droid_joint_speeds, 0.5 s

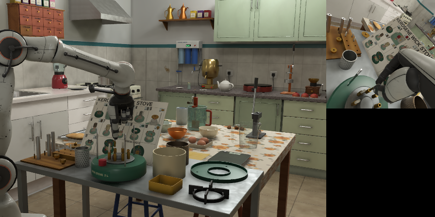R joints 44 3 104 21 68 -95, 524 -260 160, 3 1 -100, 96 27 3, 0, tips 22 55 176, 24 77 178, 9 64 90, -14 61 79, -31 60 72. Torso joints 359. Base. Camera -844 -562 483, 99 8 -15, 8 -100 1

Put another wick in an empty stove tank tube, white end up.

[0.00, 0.02, 0.04, 0.04, -0.06, -0.02, 1.00, 0.000, 0.000, 0.000, 0.000, 0.000, 0.000, 0.000, 0.000, 0.000, 0.000, 0.000, 0.000, 0.000, 0.000, 0.000, 0.000, 0.000, 0.000, 0.000]
